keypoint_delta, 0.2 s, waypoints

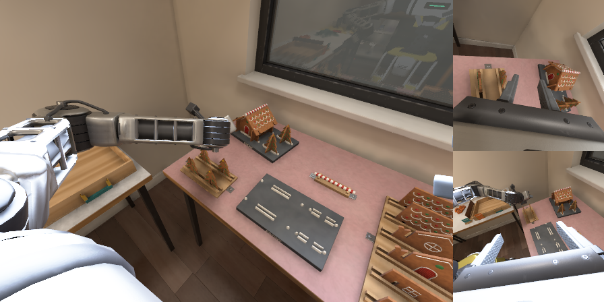R 260 149 147, -58 48 65, 76 4 65, 110. L -41 377 504, -9 59 80, 86 -37 36, 40. Base. Camera 565, 0 68 74, 100 0 0

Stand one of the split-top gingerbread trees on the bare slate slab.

R500500500 L497525490458513493472500483 B500500500
